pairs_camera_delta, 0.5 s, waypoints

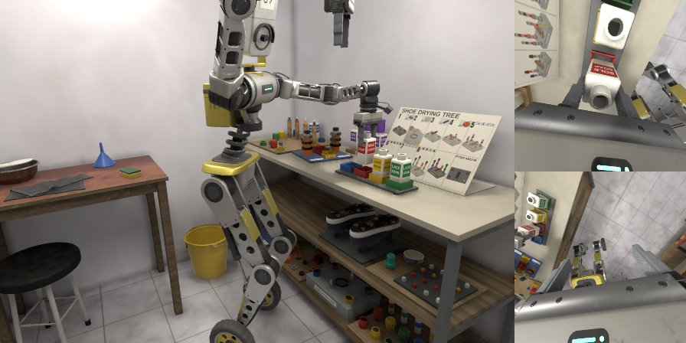R 225 -347 875, 4 95 29, -37 29 -88, 110. L 445 -123 1328, 4 95 31, -88 18 -43, 52. Base. Camera 1231, -4 -95 -30

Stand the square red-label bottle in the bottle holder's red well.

R: position x=+0 y=+0 z=+0 | L: position x=+2 y=+17 z=+3 rotation rx=-0.5 ry=+0.0 rz=+0.0 grip=-4
